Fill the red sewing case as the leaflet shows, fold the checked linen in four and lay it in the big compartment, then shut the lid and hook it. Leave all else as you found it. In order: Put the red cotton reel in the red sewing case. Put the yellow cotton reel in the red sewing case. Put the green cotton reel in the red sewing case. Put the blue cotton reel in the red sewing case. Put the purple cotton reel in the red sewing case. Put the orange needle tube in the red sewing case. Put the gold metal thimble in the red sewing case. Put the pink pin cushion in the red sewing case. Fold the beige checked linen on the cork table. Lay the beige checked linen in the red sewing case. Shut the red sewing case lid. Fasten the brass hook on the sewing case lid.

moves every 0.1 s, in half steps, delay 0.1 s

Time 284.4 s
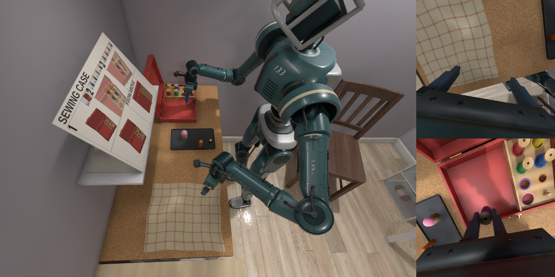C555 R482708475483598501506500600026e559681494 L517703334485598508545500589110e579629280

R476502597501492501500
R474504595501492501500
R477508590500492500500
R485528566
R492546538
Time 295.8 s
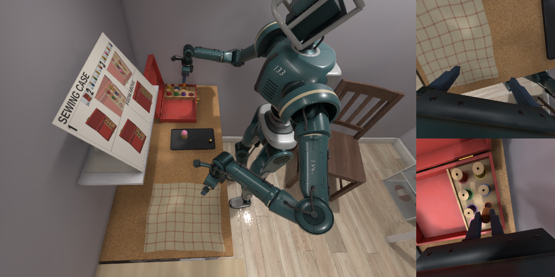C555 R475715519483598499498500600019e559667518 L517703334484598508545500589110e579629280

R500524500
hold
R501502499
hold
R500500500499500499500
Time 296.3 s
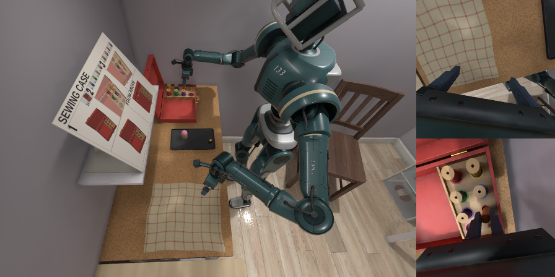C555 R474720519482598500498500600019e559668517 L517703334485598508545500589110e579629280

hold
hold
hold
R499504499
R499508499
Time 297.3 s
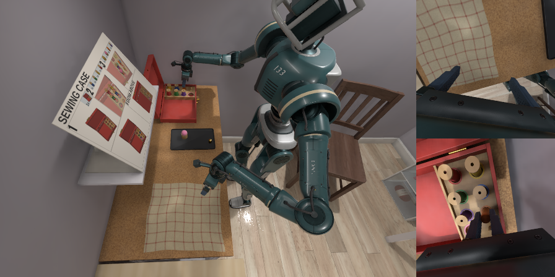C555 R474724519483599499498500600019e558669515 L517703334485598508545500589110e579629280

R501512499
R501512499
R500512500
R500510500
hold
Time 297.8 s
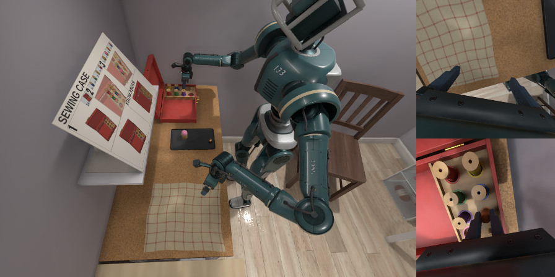C555 R474727519483599499498500600019e558669515 L517703334485598508545500589110e579629280

hold
R500502500500500500510
R500502500500500500509
hold
hold
R500496500
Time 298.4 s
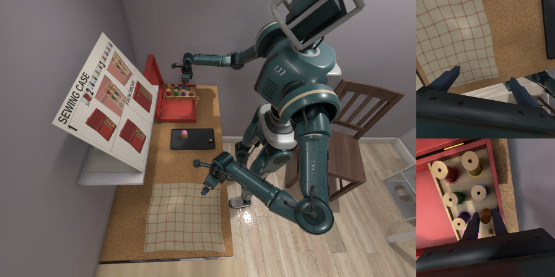C555 R474727519483598499498500600028e558669515 L517703334485598508545500589110e579629280

R500482500
R503466497
R519452485
R539450472
R557468452500502500500
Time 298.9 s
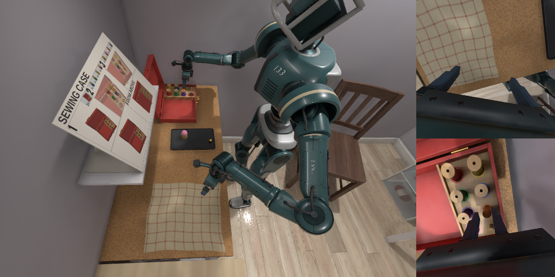C555 R476720518483598499497500600028e560669517 L517703334485598508545500589110e579629280

R563490433500502500508
R556500417
R544502407499502499500
R537504402
R533502403
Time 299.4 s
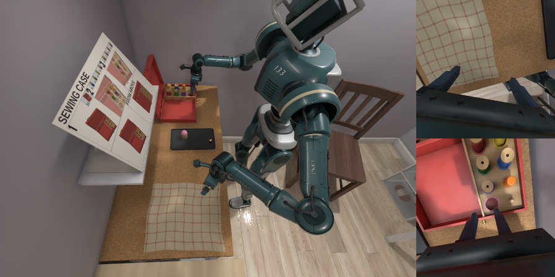C555 R490716499482598500499500600036e572673516 L517703334485598508545500589110e579629280

R531502402500502500500
R530502400
R533502401
R533500401500502500500
R531502402
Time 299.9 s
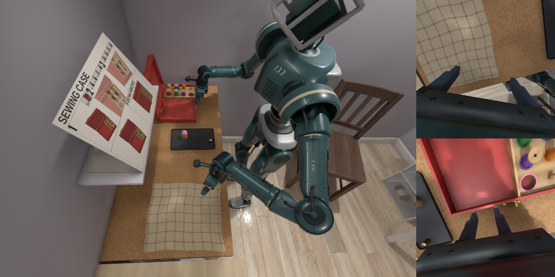C555 R499717472482598500500500600036e574680506 L517703334485598508545500589110e579629280

R530502403
R531500402499502499500
R530500400
R531502399
R533502401500500500500
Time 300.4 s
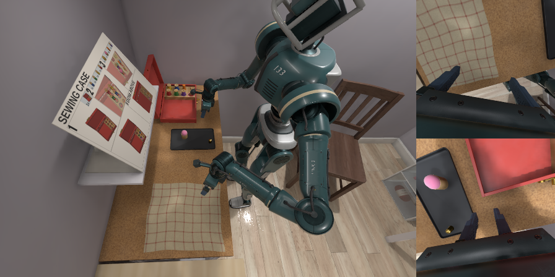C555 R508718445483599500502500600036e573686490 L517703334485598508545500589110e579629280

R531500402500502500500
R531500405
R530504409
R527506417
R517514448499502501500e494498476
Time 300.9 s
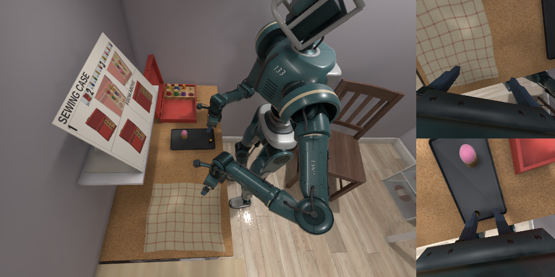C555 R517718419483599501503500600036e572689472 L517703334485598508545500589110e579629280

R508520476e494498500
R503516494500500500500
R501508499
hold
R500500500
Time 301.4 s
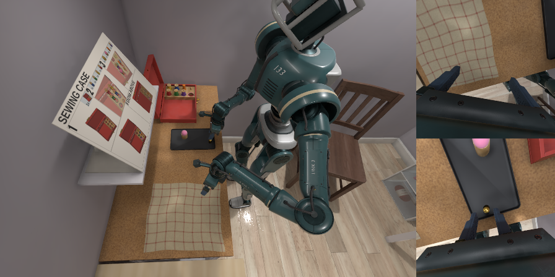C555 R519722411483598501504500600036e572689468 L517703334485598508545500589110e579629280

hold
hold
R500510500
R500520500
R501530501
R500538503
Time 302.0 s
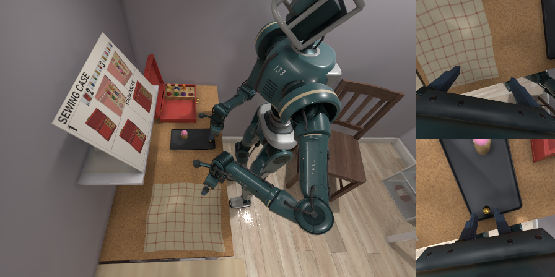C555 R519725411483598501504500600036e572689469 L517703334485598508545500589110e579629280

R499542501
R500540500
R500532500499498501500
R500524500
R500512500
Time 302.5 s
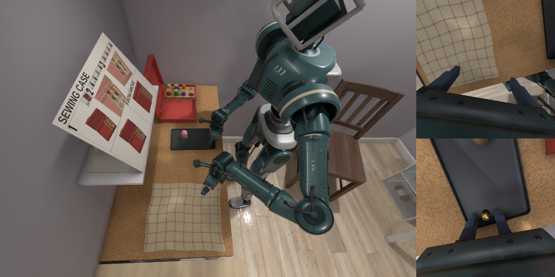C555 R519735412482598501503500600036e574689470 L517703334485598508545500589110e579629280

hold
hold
R500500500500500500464
hold
hold
hold
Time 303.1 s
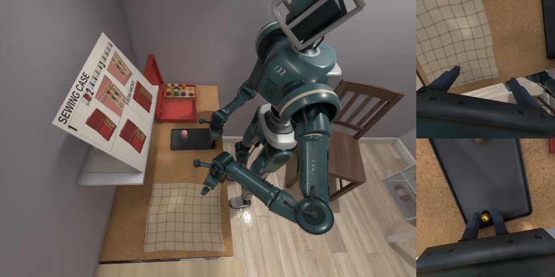C555 R519736412482598500503500600025e575689470 L517703334485598508545500589110e579629280

hold
hold
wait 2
R500482500
R500462500
R499434501
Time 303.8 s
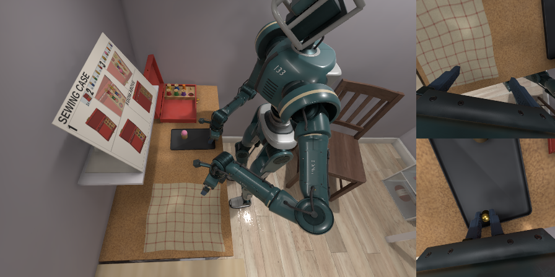C555 R519734412482598500503500600018e575689470 L517703334485598508545500589110e579629280

R497412506
R491418528
R483442557
R475472584e488494558
R471492598501498499500
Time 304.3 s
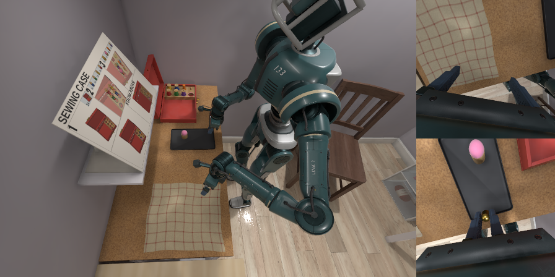C555 R517715418482598500503501600018e571689472 L517703334485598508545500589110e579629280

R470500605
R471502604
R470502602500498500500
R468504604
R468502604
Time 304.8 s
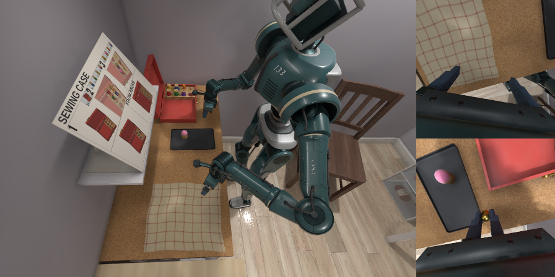C555 R509714445483598500502500600018e572686492 L517703334484598508545500589110e579629280

R470502602500498500500
R471502604
R471502604
R468502604
R470502602501498499500
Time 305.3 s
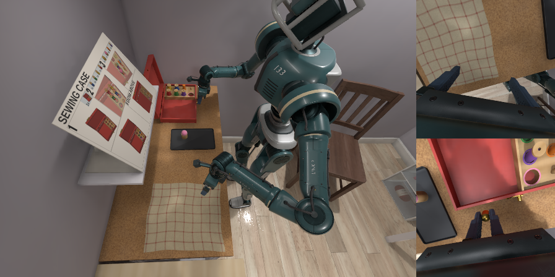C555 R500715474483599499500501600018e574679508 L517703334484598508545500589110e579629280

R471502604
R470502602
R470502602501498501500
R470502602
R473508597500498500500
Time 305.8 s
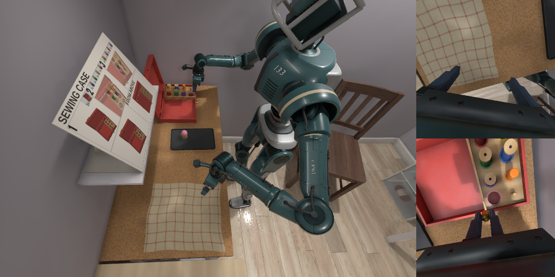C555 R492715502483599500498500600018e574671519 L517703334484598508545500589110e579629280

R475516584
R484526553
R494530522
R500522503
hold
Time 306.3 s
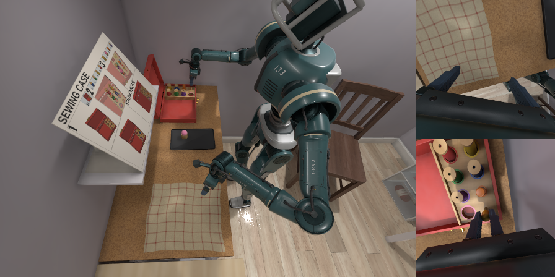C555 R486720520483599499497500600018e571667522 L517703334485598508545500589110e579629280

R501502499
hold
R500500500
hold
R500500500
R500504500
R500510500
R499512499
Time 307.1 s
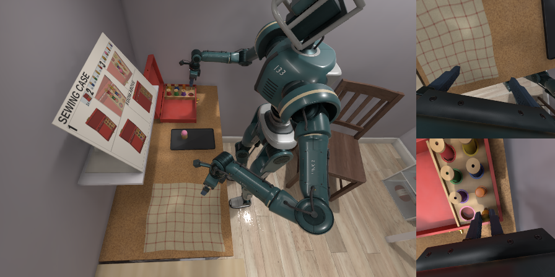C555 R487721520483599500498500600018e571668522 L517703334485598508545500589110e579629280

R499512499
R499510499
R500512500
R500512500
R500512500
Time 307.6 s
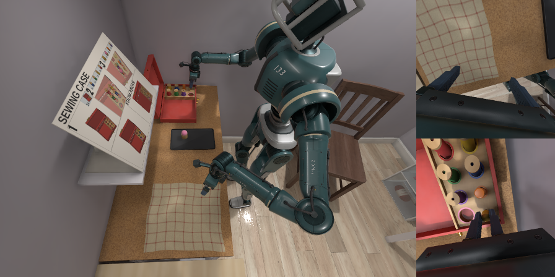C555 R486725520483599500498500600018e571669521 L517703334485598508545500589110e579629280

R500510500
R500510500
R500512500
R500512500
R500510500
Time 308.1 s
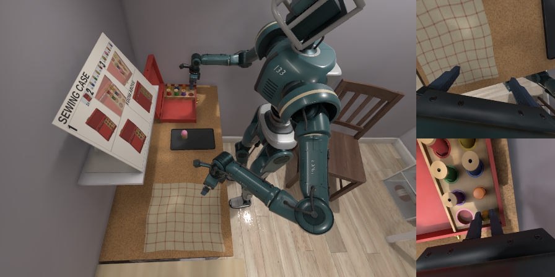C555 R486728520483599500497500600018e571669520 L517703334485598508545500589110e579629280

R500506500
hold
hold
R500500500500500500510
hold
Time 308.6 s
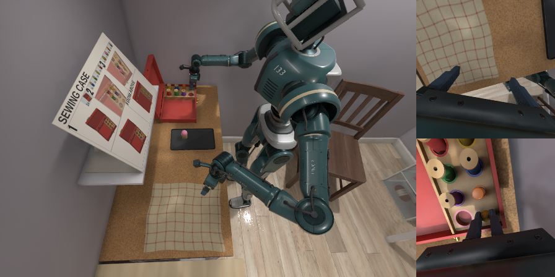C555 R486729520483599500497500600018e571670519 L517703334485598508545500589110e579629280

hold
hold
hold
R500488500
R500470500
R498448489
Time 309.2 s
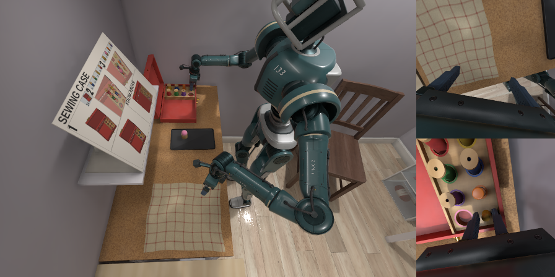C555 R486728520483599500497500600028e571670520 L517703334485598508545500589110e579629280

R498434472500498500500
R496448440
R494478409500498500524
R494496391500496500500
R492500389500496500500
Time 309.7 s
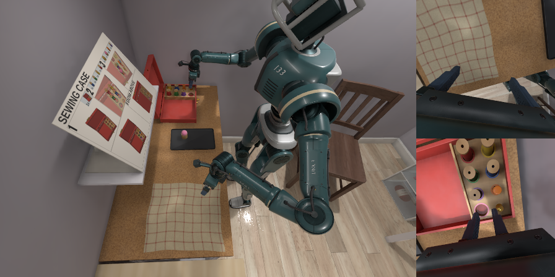C555 R486716507483598500496500600030e569670519 L517703334485598508545500589110e579629280

R492500389499496499500
R494500391499496499500
R494500391500496500500
R494500388499496501500
R495498389499496501500
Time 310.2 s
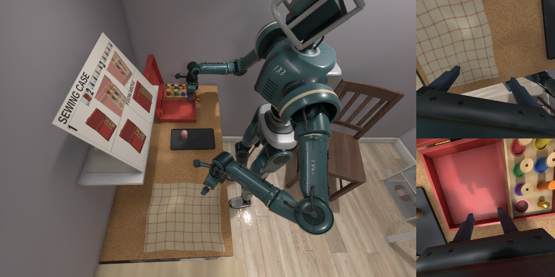C555 R484716477483599499493500600052e561676506 L517703334485598508545500589110e579629280

R494498391500496500500
R494500391500496500500
R492500389
R494500391500496500500
R495500392
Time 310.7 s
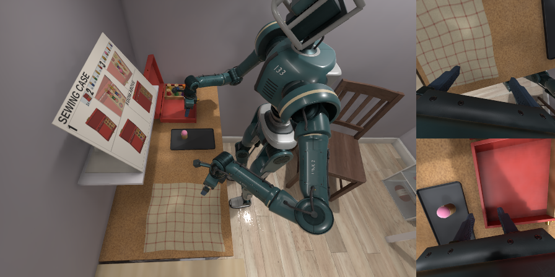C555 R483716447483599498490500599052e553680488 L517703334485598508545500589110e579629280

R493500394499496501500
R495500398499496501500
R497508426
R498520460500498500500
R499520484
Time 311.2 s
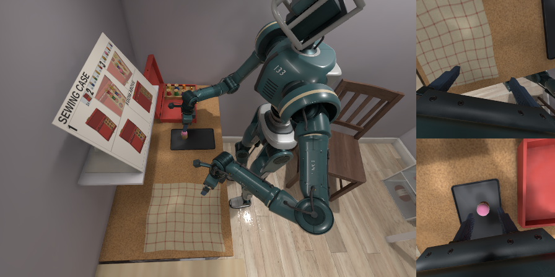C555 R481717420483599498487500599052e546679469 L517703334485598508545500589110e579629280

hold
hold
R500500500
hold
hold
R498510504
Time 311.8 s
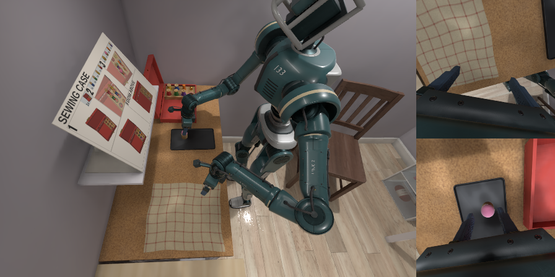C555 R481720418483599497486500599052e546679468 L517703334485598508545500589110e579629280

R498522507
R498534507501502501500
R499540501
R501536499
R501526499
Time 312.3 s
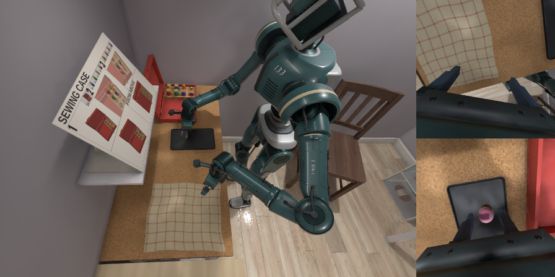C555 R481728419483598498487500599052e547680468 L517703334485598508545500589110e579629280

R500514500
hold
hold
R500500500500500500460
R500500500500500500460
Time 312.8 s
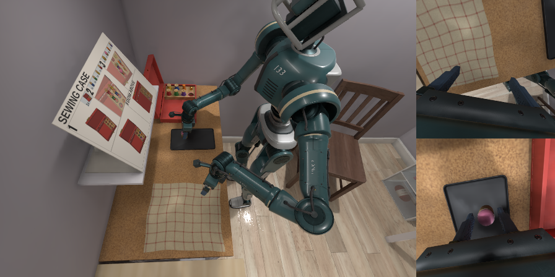C555 R481730419483598498487500599052e548680468 L517703334485598508545500589110e579629280

R500500500500500500460
R500500500500500500461
hold
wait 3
R500484500
R500464500
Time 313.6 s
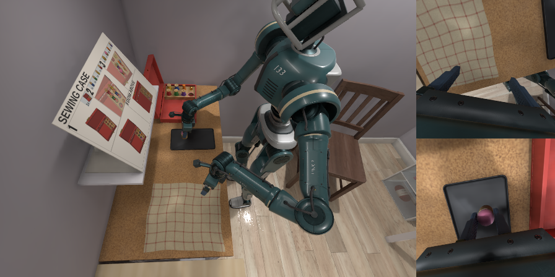C555 R481730419483598498487500599035e548680468 L517703334485598508545500589110e579629280

R499438501
R500420506500498500500
R501422527500496500500
R503438552499494499500
R505468578499490499500
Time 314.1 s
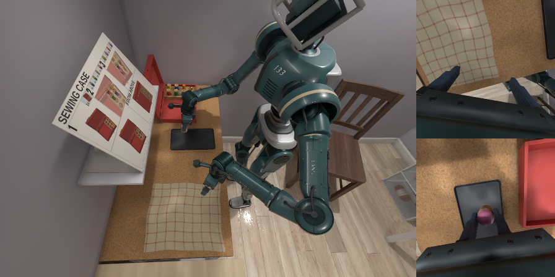C555 R481714421482598498485500599035e546679470 L517703334485598508545500589110e579629280

R507492595500486500500
R507502601501486499500
R508502602501486499500
R507502601500486500500
R507502601500486500500
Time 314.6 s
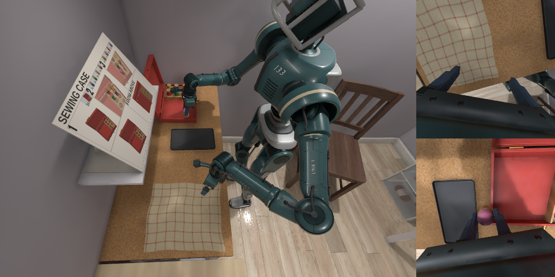C555 R483709446483598495474500596035e551679489 L517703334485598508545500589110e579629280

R508504602500486500500
R508504602500486500500
R507502601500486500500
R507500601501486499500
R507502601500486497500
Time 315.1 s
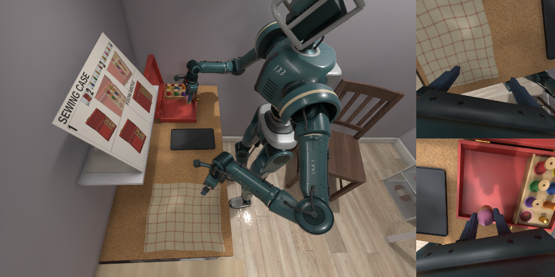C555 R484710474483598493461500592035e560674509 L517703334485598508545500589110e579629280

R508502602500486500500
R508504599500488500500
R508508594500488500500
R505528569500492500500
R503546538500496500500
